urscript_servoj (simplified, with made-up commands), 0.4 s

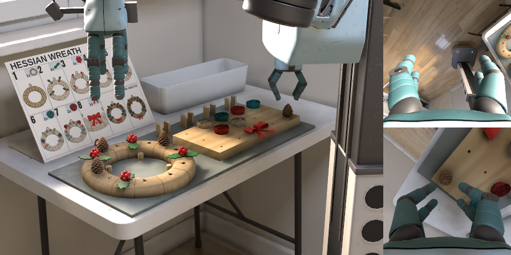R joints -51 4 70 99 49 -83 -64, -41 -565 103, 0 0 -100, 100 -6 0, 39, tips 18 -27 131, 19 28 131, -19 28 131, -19 -28 131. L joints 120 69 -106 110 104 -98 131, 427 306 443, 0 0 -100, 0 -100 0, 112, tips 19 66 131, 19 -66 131, -19 -66 131, -19 66 131. Torso joints 810. Base. Camera 341 1298 754, -4 -93 -37, -100 5 -1
right: servoj([-0.8914, 0.0658, 1.2293, 1.7226, 0.8583, -1.4488, -1.1229])
right: rq_move(166)
right: set_thumb([0.018, -0.027, 0.131])
right: set_index([0.019, 0.028, 0.131])
right: set_middle([-0.019, 0.028, 0.131])
right: set_ring([-0.019, -0.028, 0.131])
left: servoj([2.0938, 1.2005, -1.8426, 1.9215, 1.8215, -1.7121, 2.2842])
left: rq_move(0)
left: set_thumb([0.019, 0.066, 0.131])
left: set_index([0.019, -0.066, 0.131])
left: set_middle([-0.019, -0.066, 0.131])
left: set_ring([-0.019, 0.066, 0.131])
set_torso([0.810])
set_base([0.000, 0.000, 0.0000])

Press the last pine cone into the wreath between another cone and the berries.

right: servoj([-0.8959, 0.0702, 1.2300, 1.7072, 0.8583, -1.4381, -1.1464])
right: rq_move(164)
right: set_middle([-0.019, 0.027, 0.131])
set_base([0.000, 0.000, 0.0002])
